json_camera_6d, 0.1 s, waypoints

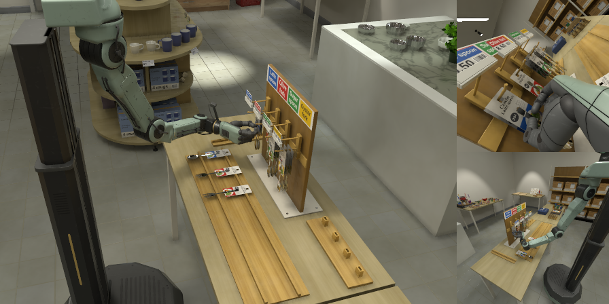R 127 -107 1974, 96 -15 25, 29 59 -75, 2, tips 22 41 129, 25 70 130, 8 53 80, -14 49 71. Base. Camera 1201, 2 -83 -55
{"arm": {"position": [0.127, -0.107, 1.974], "rotation": [0.037, -0.793, -0.608, 0.288, 0.591, -0.753], "gripper": 0.002, "thumb": [0.022, 0.041, 0.129], "index": [0.025, 0.070, 0.130], "middle": [0.008, 0.053, 0.080], "ring": [-0.014, 0.049, 0.071]}, "base": [0.000, 0.000, 0.000]}

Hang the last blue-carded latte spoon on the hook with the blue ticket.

{"arm": {"position": [0.127, -0.107, 1.973], "rotation": [0.037, -0.793, -0.608, 0.288, 0.591, -0.753], "gripper": 0.002, "thumb": [0.022, 0.041, 0.129], "index": [0.024, 0.071, 0.130], "middle": [0.008, 0.053, 0.087], "ring": [-0.014, 0.048, 0.079]}, "base": [0.001, 0.000, 0.000]}
